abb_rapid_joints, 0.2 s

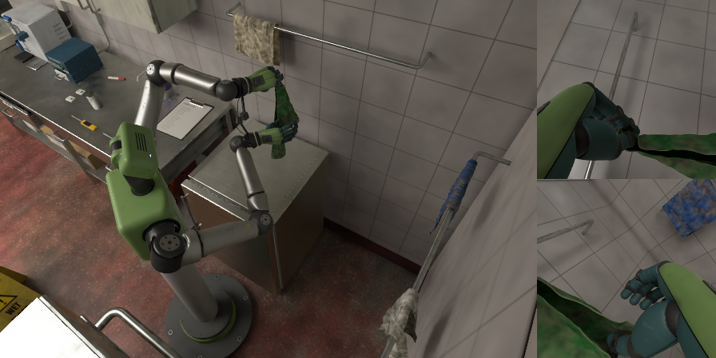R joints 69 -2 -67 90 149 92 -36, 652 99 1266, 91 40 -6, 40 -88 26, 47, tips 15 16 124, 21 77 126, 4 77 125, -12 77 122, -28 80 109. L joints 139 33 -111 100 51 -64 42, 643 148 1422, 69 44 -57, -72 48 -51, 0, tips 14 -45 124, 22 -51 126, 4 -51 125, -13 -47 121, -27 -49 109. Camera 187 -870 2253, 21 59 -78, 90 -43 -8
T_ROB_R: MoveAbsJ [68.6,-1.7,-67.1,90.3,149.0,92.5,-36.4], vmax, fine, tool0;
T_ROB_R: g_MoveTo 46.5;
T_ROB_R: Set_thumb [15.3,15.8,124.5];
T_ROB_R: Set_index [20.8,77.4,125.6];
T_ROB_R: Set_middle [4.0,77.2,125.4];
T_ROB_R: Set_ring [-12.4,77.4,121.6];
T_ROB_R: Set_little [-27.6,80.0,109.0];
T_ROB_L: MoveAbsJ [139.0,33.1,-111.0,99.8,51.3,-64.2,42.3], vmax, fine, tool0;
T_ROB_L: g_MoveTo 0.0;
T_ROB_L: Set_thumb [13.6,-44.6,124.0];
T_ROB_L: Set_index [22.4,-51.1,126.0];
T_ROB_L: Set_middle [3.7,-50.5,125.4];
T_ROB_L: Set_ring [-12.6,-47.2,121.2];
T_ROB_L: Set_little [-27.1,-48.8,109.0];

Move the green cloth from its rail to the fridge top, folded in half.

T_ROB_R: MoveAbsJ [69.6,-1.5,-68.4,90.3,150.1,93.3,-35.4], vmax, fine, tool0;
T_ROB_R: g_MoveTo 35.3;
T_ROB_R: Set_thumb [15.3,21.8,124.5];
T_ROB_R: Set_index [20.8,71.4,125.6];
T_ROB_R: Set_middle [4.0,72.2,125.4];
T_ROB_R: Set_ring [-12.4,72.4,121.6];
T_ROB_R: Set_little [-27.7,74.0,109.0];
T_ROB_L: g_MoveTo 0.5;
T_ROB_L: Set_thumb [19.4,-77.6,105.7];
T_ROB_L: Set_index [18.5,-29.8,115.9];
T_ROB_L: Set_middle [4.8,-40.4,119.9];
T_ROB_L: Set_little [-27.0,-48.8,109.0];
